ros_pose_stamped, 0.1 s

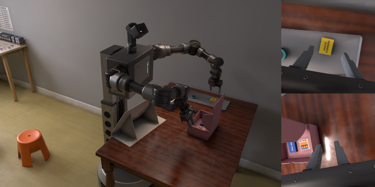R 548 -63 161, 38 18 -91, -3 -98 -21, 30. L 534 582 108, 4 26 -96, 99 -15 0, 68. Base. Camera 921 -1431 1184, -42 76 -50, 87 49 1
right_pose: {position: {x: 0.5479, y: -0.0625, z: 0.1614}, orientation: {x: -0.975, y: 0.036, z: -0.193, w: 0.100}}
right_gripper: {position: 0.0300}
left_pose: {position: {x: 0.5340, y: 0.5820, z: 0.1077}, orientation: {x: -0.752, y: -0.645, z: -0.102, w: 0.086}}
left_gripper: {position: 0.0682}
base: {forward: 0.0000, left: 0.0000, turn_left: 0.000}

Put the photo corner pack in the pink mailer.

right_pose: {position: {x: 0.5481, y: -0.0623, z: 0.1613}, orientation: {x: -0.976, y: 0.035, z: -0.193, w: 0.100}}
left_pose: {position: {x: 0.5340, y: 0.5828, z: 0.0968}, orientation: {x: -0.752, y: -0.646, z: -0.102, w: 0.086}}
